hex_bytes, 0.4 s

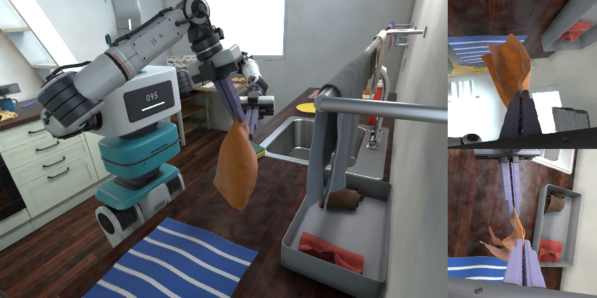R 25 221 633, 36 93 2, 81 -30 -50, 3. L 54 299 698, -21 32 -92, 97 -2 -23, 3. Base. Camera 1444, -3 44 90, 100 6 0

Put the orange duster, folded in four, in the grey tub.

7FE85683A7888C87E9FFF78F8D876B7D4A278F1FF2800800800
